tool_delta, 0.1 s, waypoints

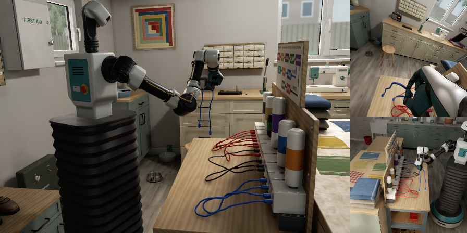R 192 224 1682, -23 97 13, 52 1 86, 0, tips 17 37 107, 19 50 108, 7 45 63, -10 43 56, -22 42 51. Base. Camera 593, -1 22 98, 100 4 0

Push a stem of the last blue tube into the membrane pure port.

R516518504500500497501t504527479i506475477m500500501r500500500l501500500 B494497492
